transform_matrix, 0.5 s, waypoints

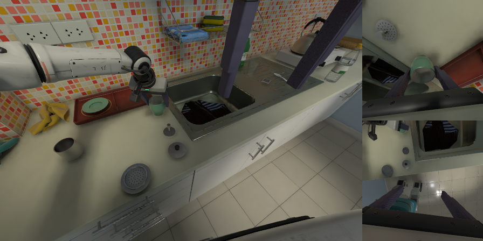R 318 -194 315, 0 0 -100, 0 -100 0, 128. L 645 -6 52, 40 -14 -91, 33 94 0, 80. Base. Head -12 46. Camera 149 -16 431, 68 -14 -72, -20 -98 0
right matrix: 1.000 -0.001 0.000 0.318 -0.001 -1.000 0.001 -0.194 0.000 -0.001 -1.000 0.315; gripper: 0.128
left matrix: -0.856 0.329 0.399 0.645 0.299 0.944 -0.137 -0.006 -0.422 0.002 -0.906 0.052; gripper: 0.080
base: 0.000 0.000 0.000
head: -0.202 0.800

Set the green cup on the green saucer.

left matrix: -0.856 0.329 0.400 0.645 0.299 0.944 -0.137 -0.006 -0.422 0.002 -0.906 0.052; gripper: 0.067
head: -0.203 0.798
